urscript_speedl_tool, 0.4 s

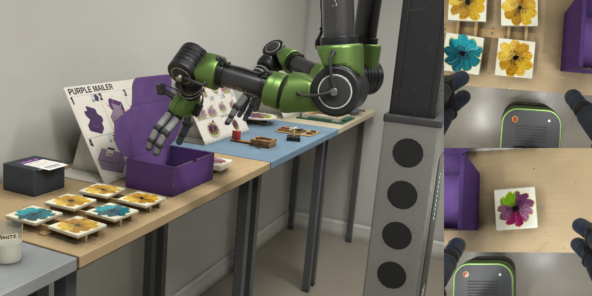R 65 309 1882, -40 90 16, 37 0 93, 116, tips 0 -67 146, 12 66 147, -12 66 147. L -114 313 1451, -35 92 18, 45 0 89, 104, tips 0 61 145, 12 -60 147, -12 -60 147. Base. Camera 491, 1 21 98, 100 -6 0

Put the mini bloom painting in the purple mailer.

speedl(in_tool([0.022, -0.007, 0.094, 0.00, -0.09, 0.03]), a=5) # right
rq_move(21) # right
set_thumb([0.000, 0.000, 0.000]) # right
set_index([0.000, 0.000, 0.000]) # right
set_middle([0.000, 0.000, 0.000]) # right
speedl(in_tool([0.022, -0.010, 0.096, -0.01, -0.05, 0.02]), a=5) # left
rq_move(45) # left
set_thumb([0.000, 0.000, 0.000]) # left
set_index([0.000, 0.000, 0.000]) # left
set_middle([0.000, 0.000, 0.000]) # left
set_base([0.000, 0.000, 0.000])
